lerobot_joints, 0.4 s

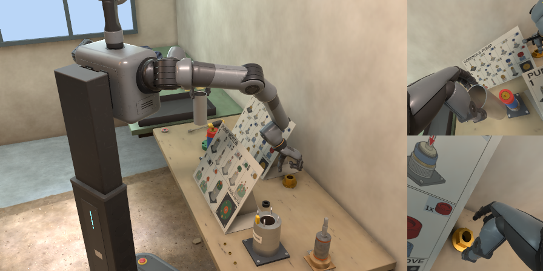R joints 70 60 -123 64 -122 33 -70, 552 -484 863, -1 0 -100, 60 -80 0, 50, tips 17 1 124, 28 91 125, 6 44 75, -13 40 66. L joints 35 24 -52 125 16 -96 54, 478 -31 1137, 0 -1 -100, -95 31 0, 58, tips 16 -10 124, 27 -84 125, 6 -84 125, -14 -43 56. Torso joints 833. Base. Camera -847 -1141 1857, 68 56 -48, 63 -78 -2
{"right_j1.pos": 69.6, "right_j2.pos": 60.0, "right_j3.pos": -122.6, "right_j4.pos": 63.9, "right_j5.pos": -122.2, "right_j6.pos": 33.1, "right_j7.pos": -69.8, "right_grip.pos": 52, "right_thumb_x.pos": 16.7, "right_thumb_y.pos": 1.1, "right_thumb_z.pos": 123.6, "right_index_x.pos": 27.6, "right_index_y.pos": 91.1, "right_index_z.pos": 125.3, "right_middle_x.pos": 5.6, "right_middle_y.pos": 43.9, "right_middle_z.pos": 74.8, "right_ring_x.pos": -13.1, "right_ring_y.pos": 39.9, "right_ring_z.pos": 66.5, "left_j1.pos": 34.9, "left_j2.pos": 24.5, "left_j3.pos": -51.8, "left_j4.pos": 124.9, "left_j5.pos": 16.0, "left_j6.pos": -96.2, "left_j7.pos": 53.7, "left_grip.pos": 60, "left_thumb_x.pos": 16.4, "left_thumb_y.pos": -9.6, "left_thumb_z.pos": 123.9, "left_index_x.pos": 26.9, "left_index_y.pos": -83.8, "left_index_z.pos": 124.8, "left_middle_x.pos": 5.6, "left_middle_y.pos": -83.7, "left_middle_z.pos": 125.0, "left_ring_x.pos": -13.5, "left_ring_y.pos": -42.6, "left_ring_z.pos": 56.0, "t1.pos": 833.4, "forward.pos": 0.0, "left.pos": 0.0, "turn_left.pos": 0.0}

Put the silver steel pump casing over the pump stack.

{"right_j1.pos": 69.5, "right_j2.pos": 60.0, "right_j3.pos": -122.6, "right_j4.pos": 63.8, "right_j5.pos": -122.2, "right_j6.pos": 33.0, "right_j7.pos": -69.9, "right_grip.pos": 51, "right_thumb_x.pos": 16.8, "right_thumb_y.pos": 1.1, "right_thumb_z.pos": 123.7, "right_index_x.pos": 27.6, "right_index_y.pos": 90.6, "right_index_z.pos": 125.2, "right_middle_x.pos": 5.6, "right_middle_y.pos": 44.0, "right_middle_z.pos": 74.7, "right_ring_x.pos": -13.3, "right_ring_y.pos": 40.1, "right_ring_z.pos": 66.0, "left_j1.pos": 36.5, "left_j2.pos": 22.5, "left_j3.pos": -52.8, "left_j4.pos": 122.9, "left_j5.pos": 15.4, "left_j6.pos": -96.5, "left_j7.pos": 54.5, "left_grip.pos": 44, "left_thumb_x.pos": 18.4, "left_thumb_y.pos": -31.1, "left_thumb_z.pos": 121.4, "left_index_x.pos": 26.9, "left_index_y.pos": -73.3, "left_index_z.pos": 124.3, "left_middle_x.pos": 4.6, "left_middle_y.pos": -72.7, "left_middle_z.pos": 122.9, "left_ring_x.pos": -13.4, "left_ring_y.pos": -42.5, "left_ring_z.pos": 56.2, "t1.pos": 833.6, "forward.pos": -0.1, "left.pos": 0.0, "turn_left.pos": 0.0}
